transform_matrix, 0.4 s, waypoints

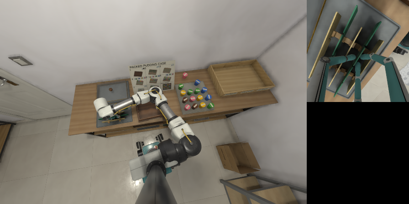R 457 220 41, 0 0 -100, -99 15 0, 16, tips 0 -14 200, 12 7 199, -12 7 199. Base. Camera 100 -21 981, 37 -13 -92, -32 -95 0
matrix: -0.147 -0.989 0.003 0.457 -0.989 0.147 -0.001 0.220 0.001 -0.003 -1.000 0.041; gripper: 0.016; thumb: 0.000 -0.014 0.200; index: 0.012 0.007 0.199; middle: -0.012 0.007 0.199
base: 0.000 0.000 0.000

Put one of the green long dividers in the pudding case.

matrix: -0.157 -0.988 -0.001 0.456 -0.988 0.157 -0.001 0.221 0.001 0.001 -1.000 0.041; gripper: 0.002; thumb: 0.000 -0.006 0.200; index: 0.006 0.003 0.199; middle: -0.006 0.003 0.199
base: 0.000 0.001 0.000
